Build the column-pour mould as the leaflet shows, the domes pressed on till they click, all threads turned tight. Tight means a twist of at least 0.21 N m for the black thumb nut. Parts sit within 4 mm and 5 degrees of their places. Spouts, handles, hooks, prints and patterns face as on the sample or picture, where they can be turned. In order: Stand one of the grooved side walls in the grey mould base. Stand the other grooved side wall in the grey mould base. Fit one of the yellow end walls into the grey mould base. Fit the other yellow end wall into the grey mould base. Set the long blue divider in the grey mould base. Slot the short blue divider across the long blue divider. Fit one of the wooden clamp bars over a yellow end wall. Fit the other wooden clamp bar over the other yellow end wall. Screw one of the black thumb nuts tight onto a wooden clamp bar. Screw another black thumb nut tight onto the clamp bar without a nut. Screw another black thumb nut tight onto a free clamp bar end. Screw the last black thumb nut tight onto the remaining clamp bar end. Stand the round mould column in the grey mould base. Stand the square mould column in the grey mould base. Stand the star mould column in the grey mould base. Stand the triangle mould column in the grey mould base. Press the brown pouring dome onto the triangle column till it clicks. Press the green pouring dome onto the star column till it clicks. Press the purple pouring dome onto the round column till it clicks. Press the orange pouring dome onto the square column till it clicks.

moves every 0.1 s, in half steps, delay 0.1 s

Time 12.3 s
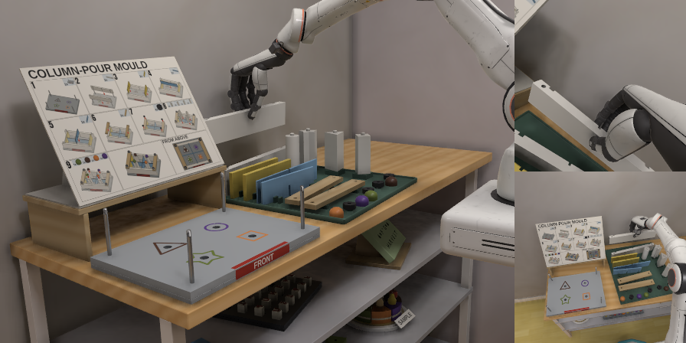C513 R490547661485598510416482551017t521546677i529585678m506583677r482580672l461581655e592465563

R561458420
R564464415497500500500
R563464416
R564464415
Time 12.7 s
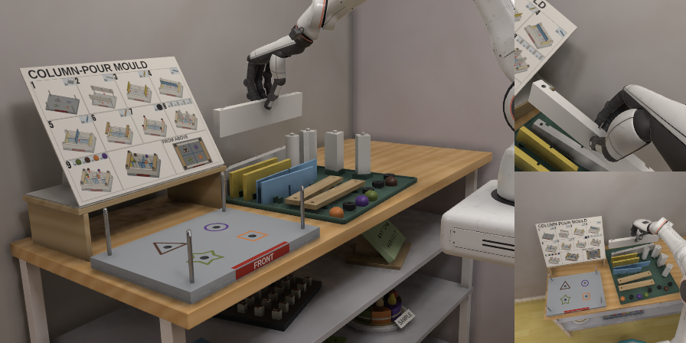C513 R503539644484598510416481551017t521546677i529585678m506583677r482580672l461581655e605452547

R565464412
R566464413
R565466416498500497500t500523492r501497499
R565466416
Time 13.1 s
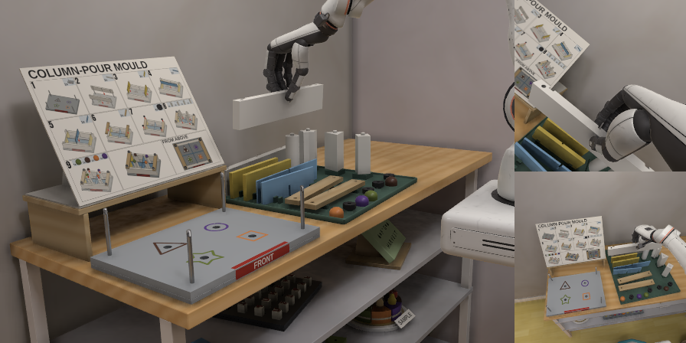C513 R517532626484598510416481552017t521546677i529585678m506583677r482580672l461581655e618444529

R564464415
R564464415
R564466415
R563466416
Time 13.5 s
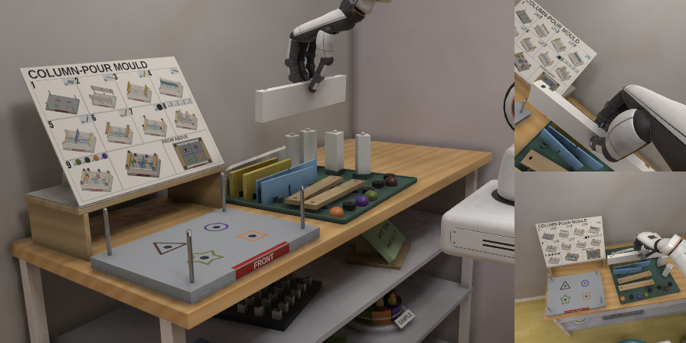C513 R530525608484598510417481552017t521546677i529585678m506583677r482581673l461581655e633442510

R557468418
R537476422
R515486428
R488494432
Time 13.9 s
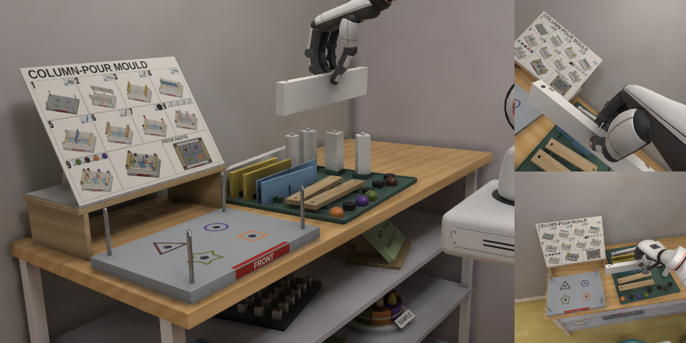C513 R538520591485598510417481552017t521546677i529585678m506583677r482581673l461581655e647446496

R467502437
R444512442497500500500
R428520444497502500500
R418526441
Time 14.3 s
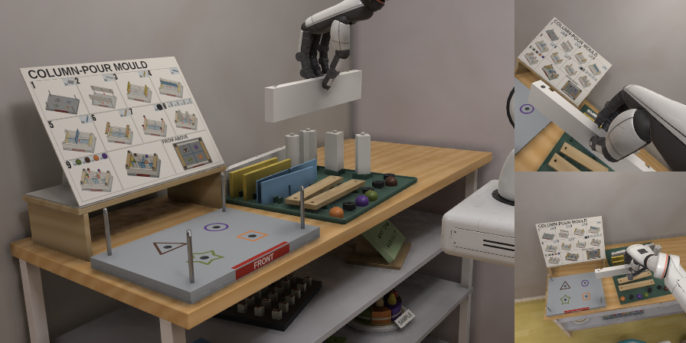C513 R527523578486599510417483553017t521546677i529585678m506583677r482581673l461581655e650446500

R416526437
R419526435
R420526429500500503500
R428528424
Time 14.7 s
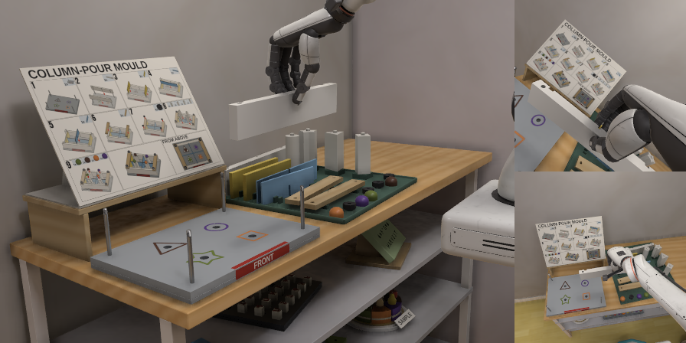C513 R509530564487599510417484553017t521546677i529585678m506583677r482581673l461581655e642443511

R436528421
R441528417498502501500
R443528413
R453530411
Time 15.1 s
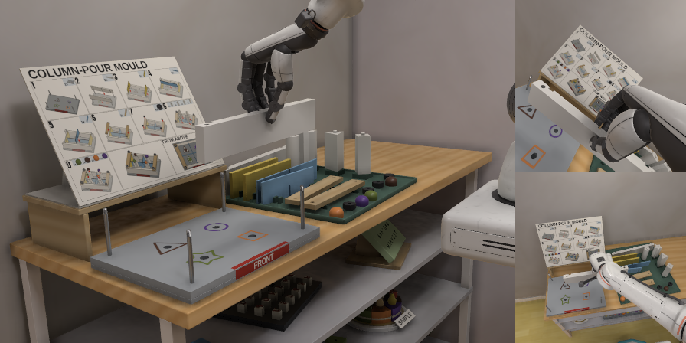C513 R496537546487599510417484554017t521546677i529585678m506583677r482581673l461581655e631442515

R466530408
R480530406
R491530408498502501500
R501530413
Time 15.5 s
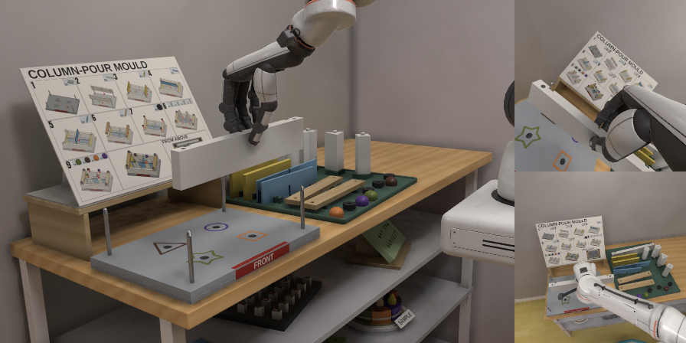C513 R490544525487599511418483554017t521546677i529585678m506583677r482581673l461581655e622442515

R508526423
R515522435
R516518450i500487496m500495498
R513510466
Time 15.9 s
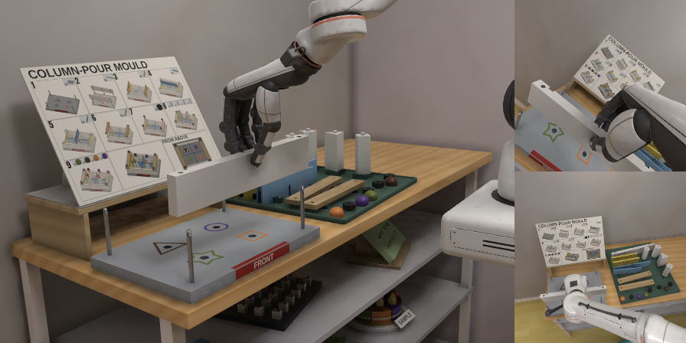C513 R492550511486598511418483555017t521546677i529585678m505583677r482581673l461581655e619443513

R509504479497500500500
R506500491
hold
hold
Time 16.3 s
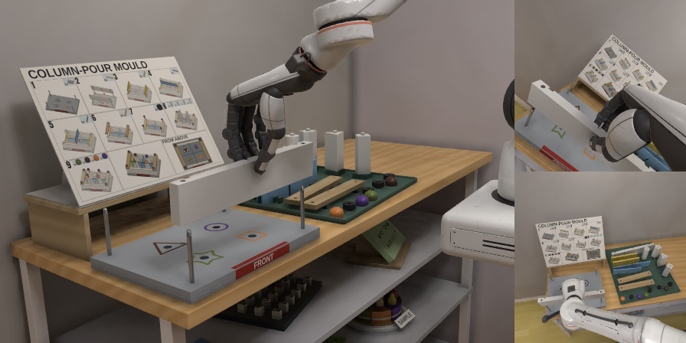C513 R493551508486599510418483555017t521546677i530585678m505583677r482581673l461581655e619443512

hold
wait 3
R504496502
hold
hold
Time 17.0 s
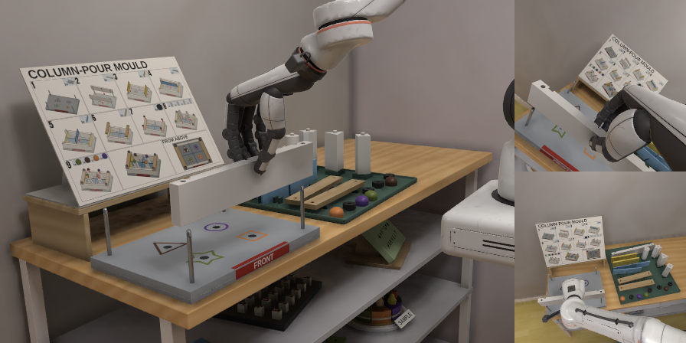C513 R493551508487599510418483555017t521546677i530585678m505583677r482581673l461581655e619443513

hold
R501498502
R501502502497498500500
R502504503494498499500
R503506505494498499500
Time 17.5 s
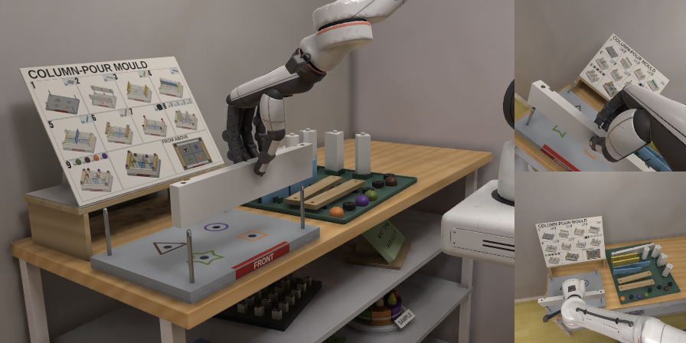C513 R493553508487599508417485554017t521546677i530585678m505583677r482581673l461581655e619443513

R505504504494496499500
R504502502
hold
hold
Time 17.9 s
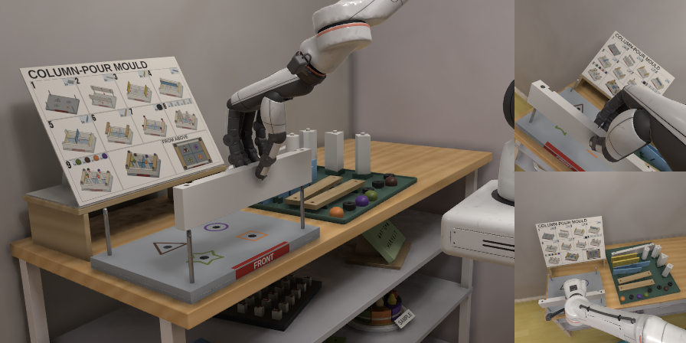C513 R493554508488599505416487553017t521546677i530585679m505583677r482581673l461581655e619443513

R503496500t499523493m501495498
hold
hold
R501498502
R501502502499500498500
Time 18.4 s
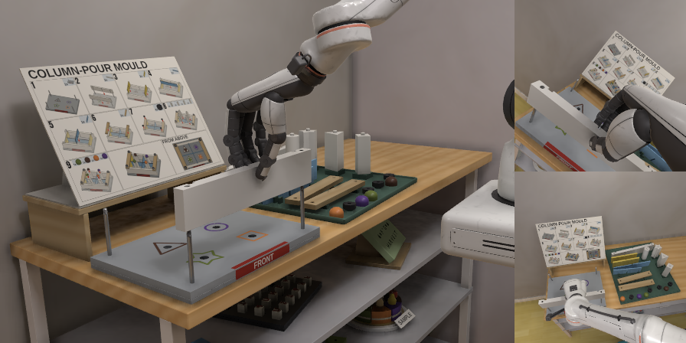C513 R493554508488599505416487553017t521546677i530585678m506583677r482581673l461581655e619443513

R503506500
R503508500
R504506502
R501502502
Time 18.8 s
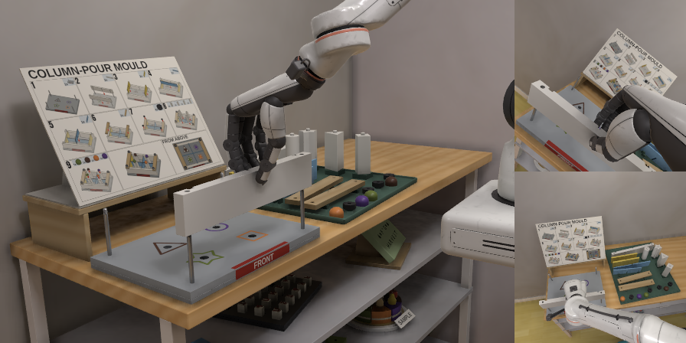C513 R493557508488599505416488553017t521546677i530585678m506583677r482581673l461581655e617443513

R501498502
hold
hold
R504498502498500501500
R504502502497500500500
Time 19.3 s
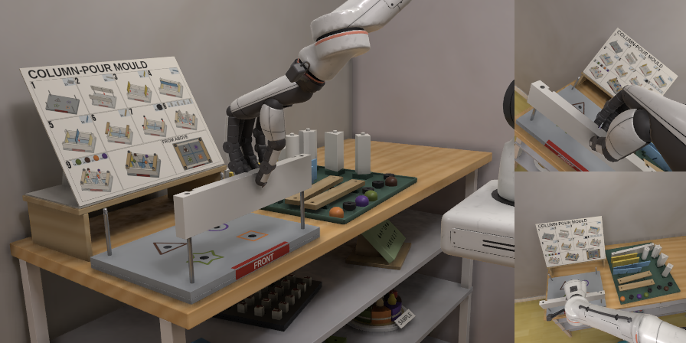C513 R493557508488599504416488553017t521546677i530585678m506583677r482581673l461581655e617443513

R503502500
R502500499
hold
R504498499
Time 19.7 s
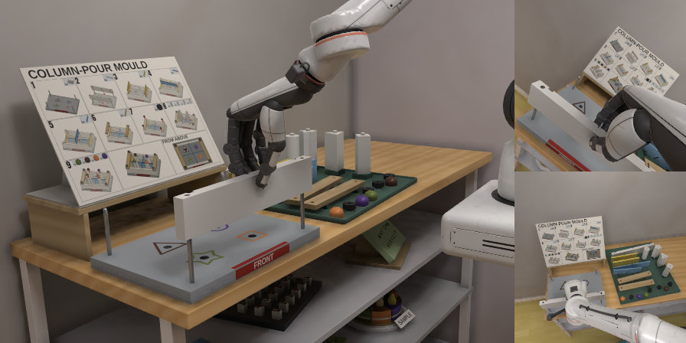C513 R493558508489599504416489554017t521546677i530585678m506583677r482581673l461581655e616443512

R504496502
R505494504
R503496505
R501496504
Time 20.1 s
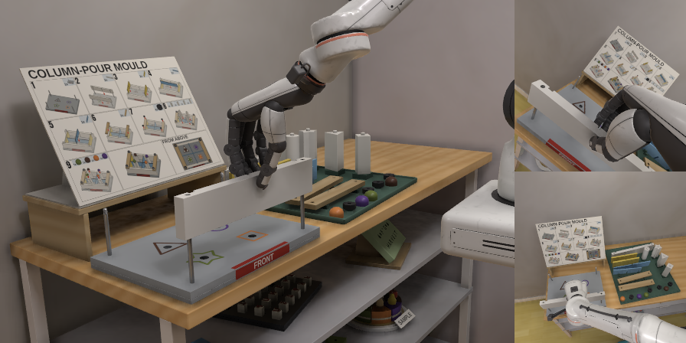C513 R493558508489599503416488554017t521546677i530585678m506583677r482581673l461581655e617443513

R500496503
R500496500
R502500499
R504502499
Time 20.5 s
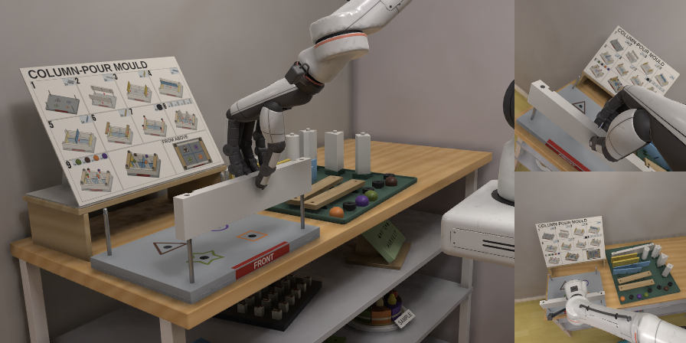C513 R493559508489599503416489554017t521546677i530585678m506583677r482581673l461581655e616443512

hold
R503498500
hold
hold
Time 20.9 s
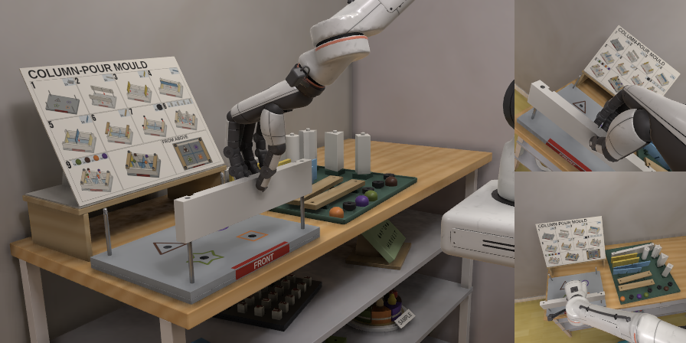C513 R493560508489599504416489554017t521546677i530585678m506583677r482581673l461581655e616443512

R503500500
R503508500
R503520500
R501528502
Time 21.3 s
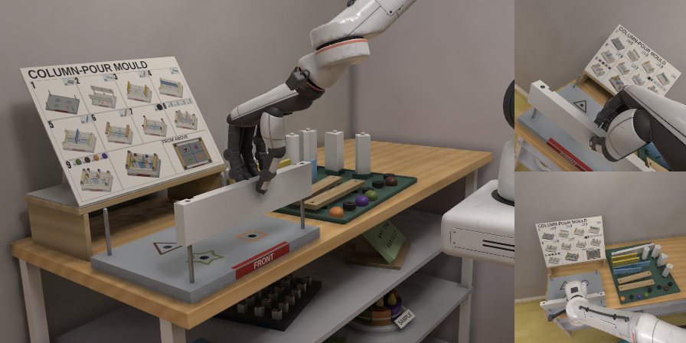C513 R493562508489599504416489554017t521546677i530585678m506583677r482581673l461581655e614444512

R501532502
R503534500
R504534502500502500500
R503534500
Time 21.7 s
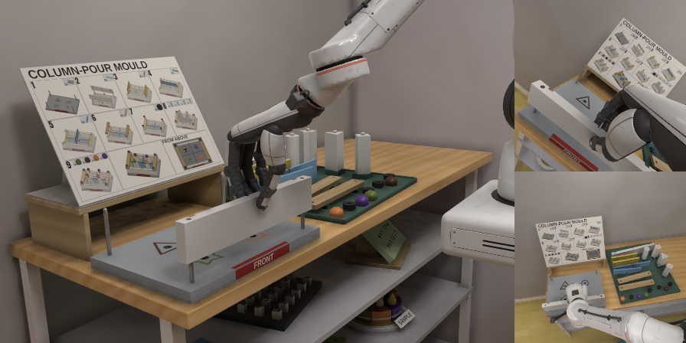C513 R493570508489599504417489554017t521546677i530585678m506583677r482581673l461581655e609445511

R501532502500500500500
R501528502
R504520502
R504512502
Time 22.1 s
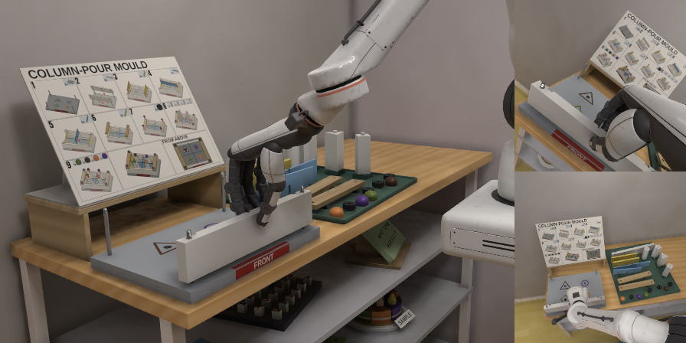C513 R493578508489599504417489554017t521546677i530585678m506583677r482581673l461581655e604446510

R503504500
R503502500
hold
hold
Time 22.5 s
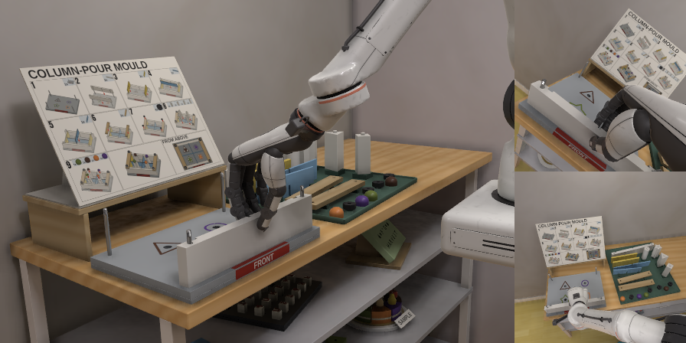C513 R493579508489599504417489554017t521545677i530585678m506583677r482581673l461581655e603446509

R503502500t500517494i500491497m500496498r500497499
Rt500506498i500497499m500499499r500499500
Rt500499500i500501500m500501500r500501500
Rt500499500i500501500m500502500r500502500l500502500
Rt500498500i500502500m500502500r500502500l500503500
Rt500498500i500502500m500502500r500503500l500504500
Rt500495500i500506499m500505500r500507500l500507500
Rt500496500i500506499m500506500r500509500l500510500
